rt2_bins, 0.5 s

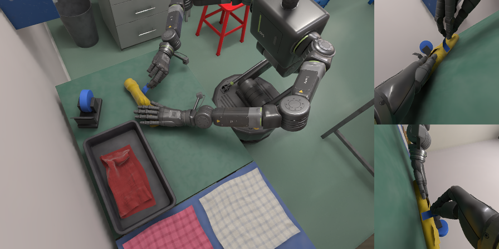R 717 -22 856, 81 24 -53, 16 79 59, 0, tips 15 42 126, 24 46 124, 7 51 127, -10 43 56, -22 42 51. L 748 92 765, 39 -30 -87, -69 53 -49, 30, tips 56 -104 74, 27 -144 97, 4 -153 102, -18 -144 97, -40 -124 84. Base. Camera 920 527 1644, -28 -37 -89, -87 50 7

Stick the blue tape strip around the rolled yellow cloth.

0 120 127 117 126 137 128 255 128 128 128 128 128 128 128 128 128 128 128 128 128 128 128 128 128 128 128 128 128 181 128 128 128 128 128 128 128 128 128 128 128 128 128 128 128 128 128 128
